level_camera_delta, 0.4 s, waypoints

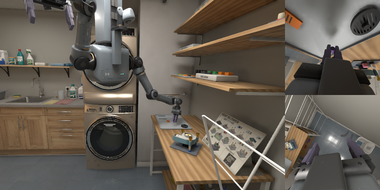R -280 -130 488, 30 90 -31, -72 0 -69, 94. L 360 561 1489, -19 94 -27, 67 -8 -74, 14. Base. Camera 1515, 1 19 98, 100 -3 0

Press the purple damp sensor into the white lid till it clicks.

R500500500 L469476353495532488486 B500500500
